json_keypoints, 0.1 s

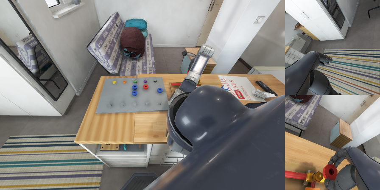R 310 -783 1066, 0 0 -100, 45 -89 0, 33, tips 15 22 124, 24 69 125, 6 70 125, -10 43 56, -22 42 51. L 422 329 1065, 0 0 -100, -100 0 0, 96, tips 15 12 123, 21 -106 124, 4 -106 125, -13 -107 122, -28 -104 102. Base. Head -45 48. Camera 88 -57 1550, 47 -47 -74, -71 -71 0
{"right": {"points": [309.8, -782.9, 1185.5, 298.0, -758.9, 1065.6, 321.9, -806.2, 1065.5], "thumb": [15.0, 21.7, 124.0], "index": [24.1, 69.5, 125.3], "middle": [6.1, 70.0, 124.8], "ring": [-10.5, 42.8, 55.6], "little": [-22.0, 42.0, 50.7]}, "left": {"points": [422.1, 328.7, 1185.2, 363.8, 328.7, 1065.4, 479.8, 328.7, 1065.1], "thumb": [15.0, 12.0, 123.1], "index": [21.1, -105.7, 124.2], "middle": [4.0, -106.2, 125.3], "ring": [-12.5, -106.9, 121.5], "little": [-28.1, -104.4, 102.2]}, "base": [0.0, 0.0, 0.000], "head": [-0.784, 0.837]}

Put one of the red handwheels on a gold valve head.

{"right": {"points": [309.8, -782.9, 1185.6, 301.3, -765.5, 1065.7, 318.5, -799.5, 1065.6], "thumb": [17.1, 38.7, 120.0], "index": [22.8, 60.5, 123.3], "middle": [6.0, 62.9, 122.7], "ring": [-10.2, 42.6, 55.7], "little": [-21.6, 41.9, 50.7]}, "left": {"points": [422.1, 328.9, 1185.1, 363.8, 329.0, 1065.3, 479.8, 329.0, 1065.0]}, "base": [0.0, 0.2, 0.000]}
